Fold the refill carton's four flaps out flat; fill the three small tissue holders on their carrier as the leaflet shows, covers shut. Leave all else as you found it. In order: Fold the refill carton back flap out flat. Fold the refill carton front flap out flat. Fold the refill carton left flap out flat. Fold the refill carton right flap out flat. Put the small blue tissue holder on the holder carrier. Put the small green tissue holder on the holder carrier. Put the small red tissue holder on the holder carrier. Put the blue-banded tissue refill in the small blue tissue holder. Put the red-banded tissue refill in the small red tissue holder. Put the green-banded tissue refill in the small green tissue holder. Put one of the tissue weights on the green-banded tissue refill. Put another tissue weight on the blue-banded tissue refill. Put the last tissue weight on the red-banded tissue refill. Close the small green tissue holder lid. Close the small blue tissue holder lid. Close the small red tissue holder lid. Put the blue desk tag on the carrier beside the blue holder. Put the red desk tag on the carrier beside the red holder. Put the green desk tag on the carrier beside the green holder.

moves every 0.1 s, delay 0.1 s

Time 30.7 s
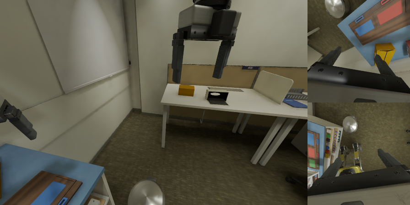C527 R526517316500600500594500533110e588484285 L408553294482594528417500445087e379504218 E480527

L460533491508493507468e483538476
L460533491508492506462e486541474
L460533491508492506500e490542474
L460532491508492507475e494539473
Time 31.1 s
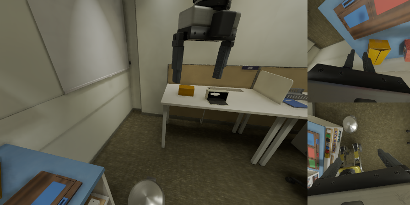C527 R526517316500600500594500533110e588484285 L390567290470588536424500436023e373521207 E480527

L460532490508493508500e498536473
L459532490507493508500
L459532490507492508500
L459532490507492508500
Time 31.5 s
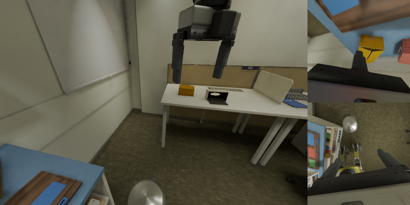C527 R526517316500600500594500533110e588484285 L372582286456580541431500427000e373535195 E480527

L460533490507493508500
L462530491507493507500
L477518494504496505500
L492506498
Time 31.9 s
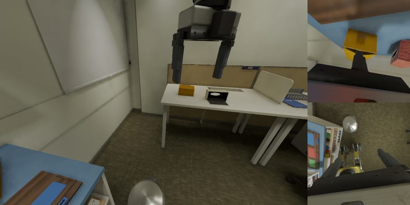C527 R526517316500600500594500533110e588484285 L358594282445571543438500421000e375539189 E480527

hold
hold
L493508506
L486514511501499499500
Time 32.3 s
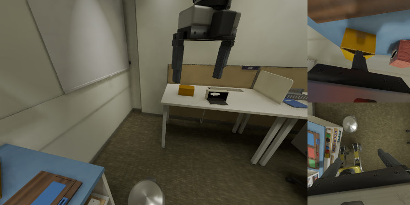C527 R526517316500600500594500533110e588484285 L356595283444571544438500421000e374539191 E480527

L484511511
L487503509500500500500
L492495504
L495489499
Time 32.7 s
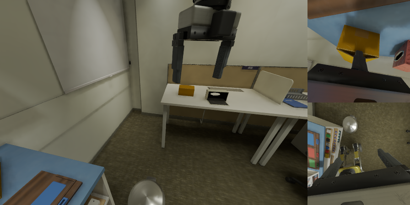C527 R526517316500600500594500533110e588484285 L351597287444571543439500421000e373537194 E480527

L496486495
L496487493
L494488493
L493490492
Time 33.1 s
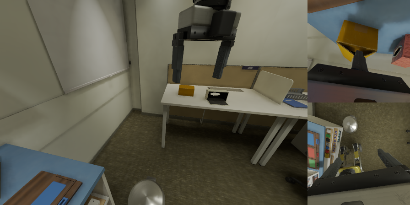C527 R526517316500600500594500533110e588484285 L349591284444571543439500421000e374539190 E480527

L492490491
L494492492
L501495501497498502500
L508498511493497503500
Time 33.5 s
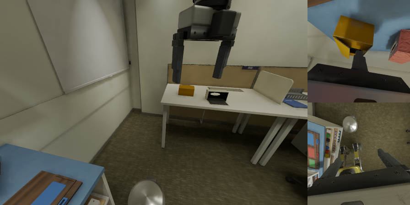C527 R526517316500600500594500533110e588484286 L347588282443571542440499420000e375540188 E480527

L508498516489496501500
L503496515487495499500e491484540
L497493514486496497500e494487539
L493492515485496496500e497487539
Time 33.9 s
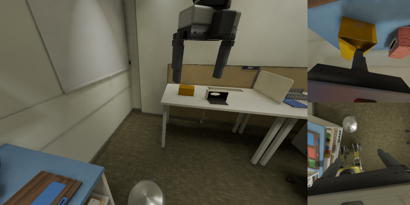C527 R526517316500600500594500533110e588484285 L348586288442577524444484418000e371533204 E480527

L488493518485496495500e500483545
L483493522485496495500
L480493523485496495500
L480495522485495495500
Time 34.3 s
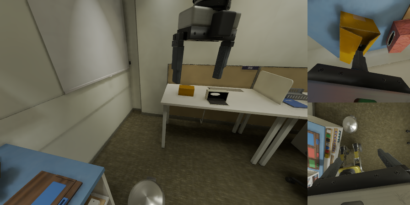C527 R526517316500600500594500533110e588484285 L341583297447585502448469421000e373526225 E480527

L481494522486496495500
L482494521487496496500
L487496514491497497500
hold
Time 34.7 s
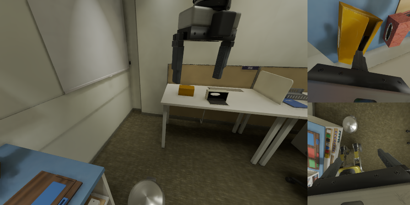C527 R526517316500600500594500533110e588484285 L335581306454587483449458425000e381526246 E480527

hold
L499499499
hold
hold
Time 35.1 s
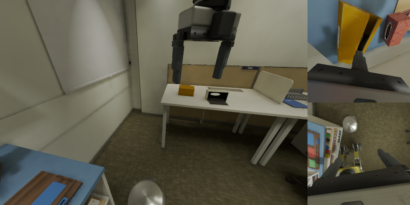C527 R526517316500600500594500533110e588484285 L334581306454587483450458425000e381526247 E480527

L496500498500501500500
L492502496500502500500
L489508495
L487514495
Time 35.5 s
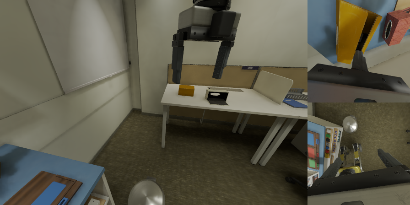C527 R526517316500600500594500533110e588484285 L332583305453587484448458425000e380527246 E480527

L486520495
L486521494
L486508489
L485492483
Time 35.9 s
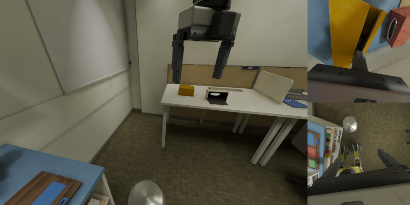C527 R526517316500600500594500533110e588484285 L325589301453587483448458426000e379530245 E480527

L484486481503501499500
L483489479505501497500
L483494479506501495500
L483499479507501494500
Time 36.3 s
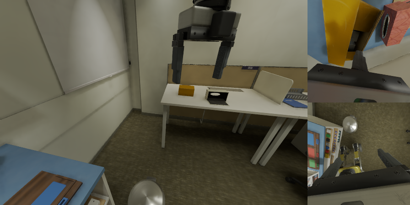C527 R526517316500600500594500533110e588484285 L318585293457590489446465424000e375529235 E480527

L483505479507501494500
L484511479507501494500
L486517483507502494500
L488521486507502494500
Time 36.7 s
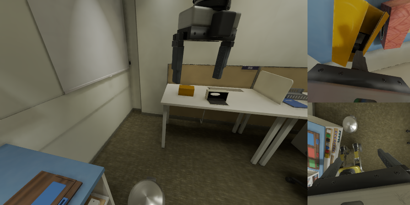C527 R526517316500600500594500533110e588484285 L311589284465594500441478422000e373531226 E480527

L491525489507501494500
L495528493507501493500
L498533499507501493500
L504529506507501493500
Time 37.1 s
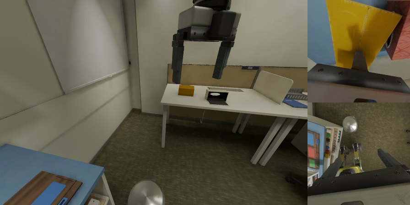C527 R526517316500600500594500533110e587484286 L308597282474596512439493421000e371536224 E480527

L509539511504501494500
L514547517501502495500
L495507502499500499500 B500500500
L497505502
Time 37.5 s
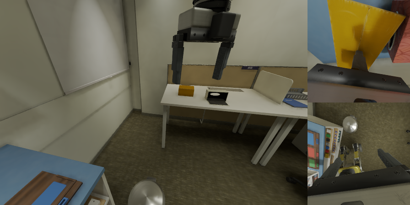C527 R526517316500600500594500533110e587484286 L308597282477596516439498421000e371536224 E480527

L498506502
hold
hold
L501505501
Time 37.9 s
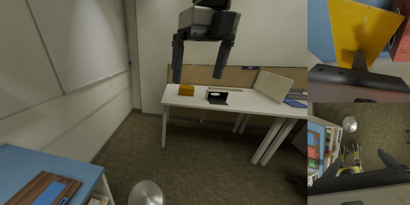C527 R526517316500600500594500533110e588484286 L308597282476596516439498421000e372536223 E480527

hold
L501503500
hold
L501501500
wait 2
E505500
E522502
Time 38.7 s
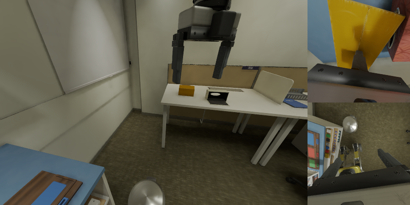C527 R527517316500600500595500533110e588484285 L308597283477596516439498421000e372536224 E481527

E548505
E579508
E608511
E633513
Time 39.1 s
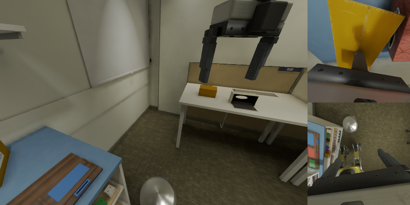C528 R551516304500600500600500505110e601483258 L332597335482596522419498442000e376536260 E497528

E650514
E660515
E660515
E653515
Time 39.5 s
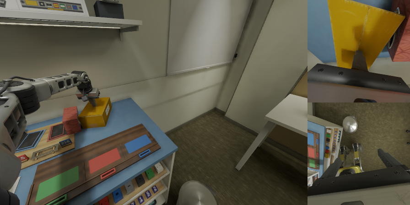C532 R587515256500600500581500441110e597482188 L435595416500596528400499505000e423534330 E536532

E637513
E615511
E586508
E553505
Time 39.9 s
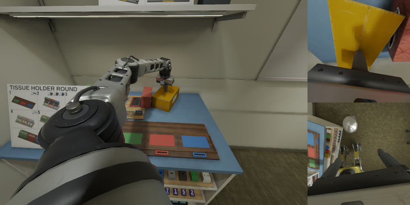C535 R589514207500600500539500408110e563481144 L541594423515596524417499556000e486533355 E566535

hold
hold
hold
hold
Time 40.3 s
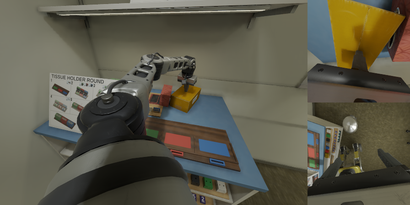C536 R587514199500600500531500405110e555481138 L558594418517596523422499563000e497533356 E572535

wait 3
L502502497
L504503494
L509504487
L514504481
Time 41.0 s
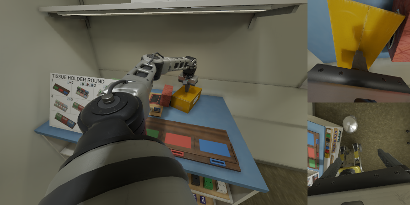C536 R587514199500600500531500405110e555481138 L560594416517596523422498563000e497533356 E572535

L516504477
L516505476
L516505476
L517505475
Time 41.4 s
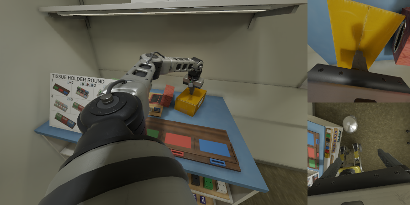C536 R587514199500600500531500405110e555481138 L566594407517596524422498563000e496532356 E572535

L518505475
L517505476
L517505476
L516505476
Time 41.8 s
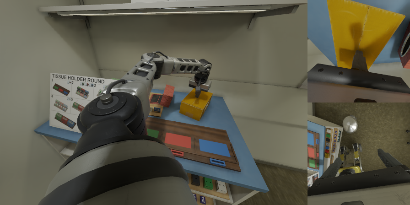C536 R587514199500600500531500405110e555481138 L573594397517596524422498563000e498531356 E572535

L512505482
hold
hold
hold
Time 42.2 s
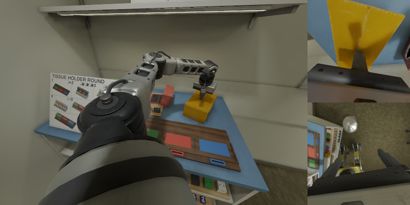C536 R587514199500600500531500405110e555481138 L575594393517596523422498563000e499531355 E572535

L500491499
L501481499
L501473499
L499474497501500499500
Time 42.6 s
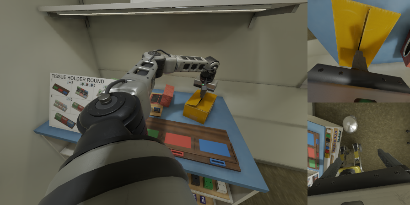C536 R587514199500600500531500405110e555481138 L575587393516596523422498563000e499529355 E572535

L492483488505500496500
L484494478509499493500
L479498471511499491500
L477499467512500490500
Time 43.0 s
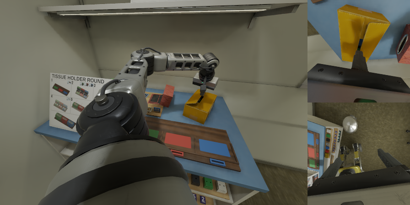C536 R587513199500600500531500405110e555481138 L569583384525591534421498562000e484530357 E572535

L477503465513500489500
L477510465512499489500
L478517467511499490500
L480524470511500491500
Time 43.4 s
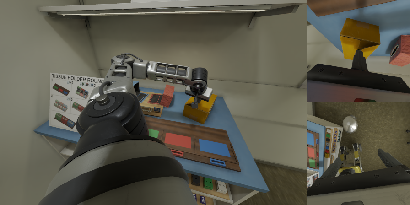C536 R587514199500600500531500405110e555481138 L559586370538577550421499561000e468534355 E572535

L486521477508500493500
L494510489
hold
hold
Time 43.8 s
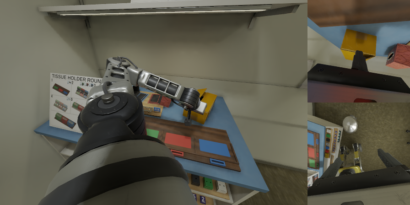C536 R587514199500600500531500405110e555481138 L555592364543571556421500561000e465535354 E572535

hold
L500500500
L505492505500499504500
L513477514499497510500
L520468520497496515500
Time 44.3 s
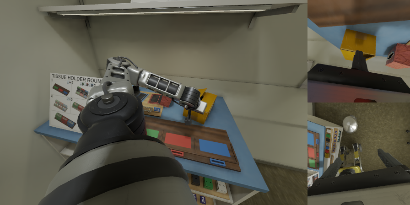C536 R587514199500600500531500405110e555481138 L557589365539573556420497560000e469534355 E572535

L524469522496495518500
L526479524496495519500e555482502
L528492526496495521500
L527500527496494521500
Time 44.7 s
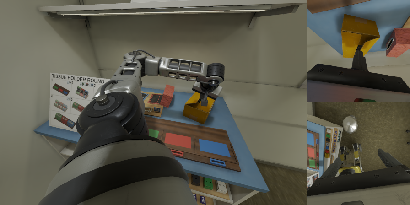C536 R587514199500600500531500405110e555481138 L567578376513583553419478555000e492527356 E572535

L525507523496494519500
L522509521496495516500
L517508517497497513500
L508505509499498507500
